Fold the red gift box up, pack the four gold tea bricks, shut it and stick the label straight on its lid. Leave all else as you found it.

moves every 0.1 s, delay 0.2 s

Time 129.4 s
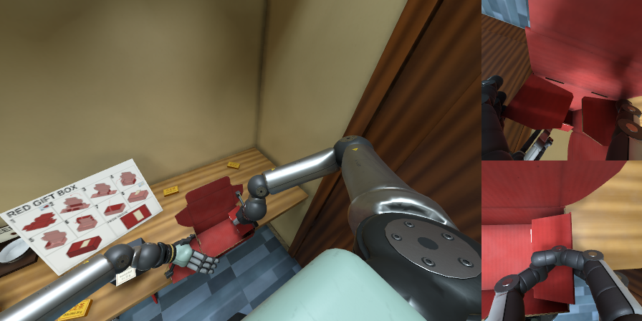C541 R503671348485591539583490555028t500481639i523478613m500527647r477522645e579573342 L461684319558573536434517573126t500587639i523415640m500415640r477415640e382599234

Rt500500504i500500494r500514501
Rt500503503i500500494
Rt500505503i500500494r500499500
Rt500506502i500501494r500493500
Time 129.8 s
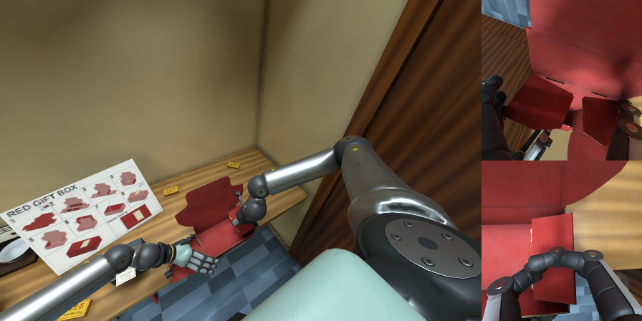C541 R503671348485591539583490555033t500476641i523477607m500527647r477531645e579573342 L461684319558573536434517573126t500587639i523415640m500415640r477415640e382599235

Ri500501495
Rt500504498i500501496r500495500
Rt500501496m500498500r500497500
Rt500499494r500495500
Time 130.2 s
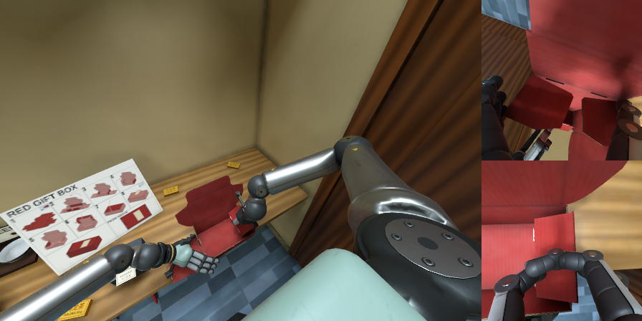C541 R503671348485591539583490555029t500480644i523478599m500527647r477529646e579573342 L461684319559573536434517573126t500587639i523415640m500415640r477415640e382599235

Rt500494494r500494500 L496499500501504501500
Rt500493495r500493499 L492498502502510501500
Rt500496501 L489498504502514501500
Rt500499504m500501500r500497499 L490499504502515502500
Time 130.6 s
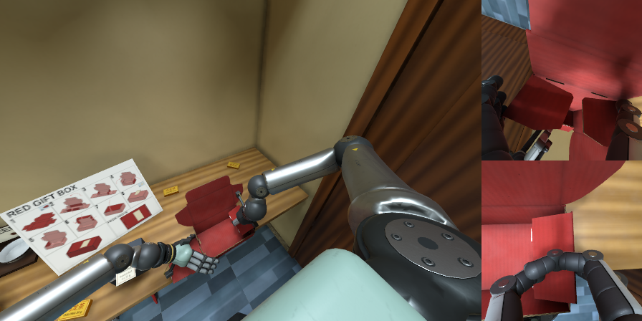C541 R503671348485591539583490555028t500480639i523478597m500526647r477526646e579573342 L460684319559573535435517574126t500587639i523415640m500415640r477415640e382598235

Rt500502505r500501499 L494499503501511502500t500499500
Rt500504506r500505499
Rt500505506r500508500 L501499499
Lt500499500
